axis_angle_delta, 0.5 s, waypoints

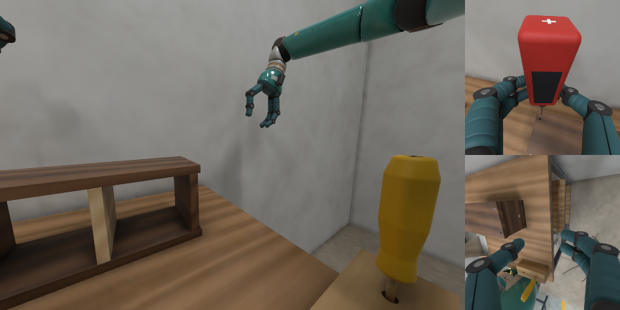R 531 -390 261, 2 42 -91, -2 -91 -42, 54, tips 0 -36 145, 12 35 147, -12 35 147. L 572 133 333, 88 17 -45, 20 -98 0, 35, tips 0 27 145, 12 -25 146, -12 -25 146. Base. Camera 175 -52 214, 82 -56 -14, -57 -83 0

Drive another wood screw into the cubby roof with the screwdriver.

right position: 0.0 0.0 0.0; gripper: 5.4; thumb: 0.0 0.0 0.0; index: 0.0 0.1 0.0; middle: 0.0 0.0 0.0
left position: 0.0 0.0 -0.8; rotation: -0.20 -0.90 0.40 0.1; gripper: 2.0; thumb: 0.0 -3.6 -1.6; index: 0.0 3.0 -1.2; middle: 0.0 3.0 -1.3
